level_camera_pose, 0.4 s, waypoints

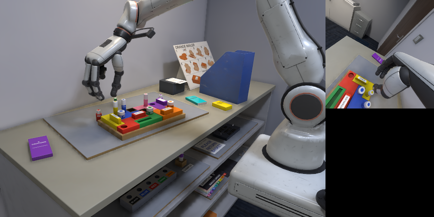R -187 269 824, -1 100 -2, -76 -1 -64, 31, tips 21 40 177, 33 93 178, 9 93 178, -14 57 94, -31 56 85. Base. Camera 1158, 1 36 93, 100 -3 0
R453567456499600498424499436031t500500500i500500500m500500500r500500500l500500500 B500500500

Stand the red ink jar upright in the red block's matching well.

R443583467500600500422500437031
